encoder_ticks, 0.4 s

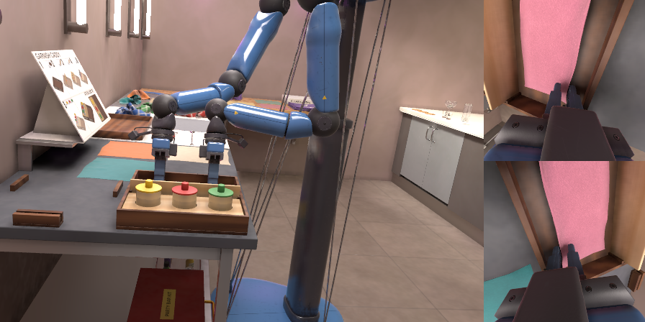R joints -41 29 55 13 -72 -136, 481 197 882, 3 31 -95, 9 95 31, 16. L joints -17 -17 113 -18 -99 9, 323 213 884, 3 31 -95, -9 -95 -31, 16. Torso joints 796. Base. Camera 513 1397 1286, -22 -94 -26, -98 20 10
1580,2383,2675,2194,1232,498,16,1857,1852,3332,1845,923,2151,16,796,0,0,2048

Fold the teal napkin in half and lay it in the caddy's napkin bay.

1590,2354,2797,2192,1139,510,16,1831,1859,3400,1842,844,2152,16,796,0,0,2048
